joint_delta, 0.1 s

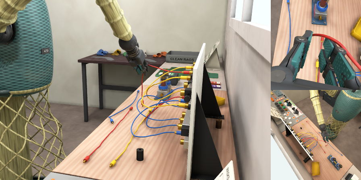R joints 124 4 46 112 -44 1 -18, 613 268 229, 9 69 -72, 99 -14 -1, 25. Torso joints 712. Camera 1089 -1113 527, -34 90 -27, 94 35 0

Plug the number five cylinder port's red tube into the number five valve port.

R510464479488512473510499
